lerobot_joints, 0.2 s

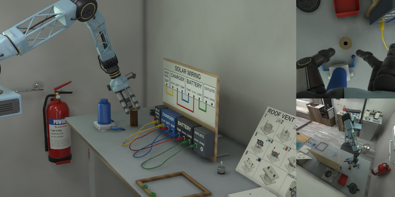R joints 5 59 32 87 109 -41 -1, 884 167 121, 35 -15 -92, -39 -92 0, 62, tips 0 -44 169, 30 124 157, 0 42 171, -30 125 157. Torso joints 660. Camera -490 -1793 780, 59 77 -25, 79 -61 0
{"j1.pos": 4.5, "j2.pos": 59.2, "j3.pos": 31.8, "j4.pos": 86.5, "j5.pos": 108.8, "j6.pos": -40.7, "j7.pos": -0.7, "grip.pos": 41, "thumb_x.pos": 0.0, "thumb_y.pos": -43.5, "thumb_z.pos": 168.6, "index_x.pos": 30.3, "index_y.pos": 124.4, "index_z.pos": 157.1, "middle_x.pos": 0.0, "middle_y.pos": 41.9, "middle_z.pos": 170.6, "ring_x.pos": -30.3, "ring_y.pos": 124.9, "ring_z.pos": 156.7, "t1.pos": 660.3}

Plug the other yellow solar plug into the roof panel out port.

{"j1.pos": 4.5, "j2.pos": 60.2, "j3.pos": 31.6, "j4.pos": 85.3, "j5.pos": 108.6, "j6.pos": -40.5, "j7.pos": -1.2, "grip.pos": 41, "thumb_x.pos": 0.0, "thumb_y.pos": -43.2, "thumb_z.pos": 168.1, "index_x.pos": 30.3, "index_y.pos": 124.4, "index_z.pos": 157.1, "middle_x.pos": 0.0, "middle_y.pos": 41.0, "middle_z.pos": 170.5, "ring_x.pos": -30.3, "ring_y.pos": 125.2, "ring_z.pos": 156.9, "t1.pos": 660.2}
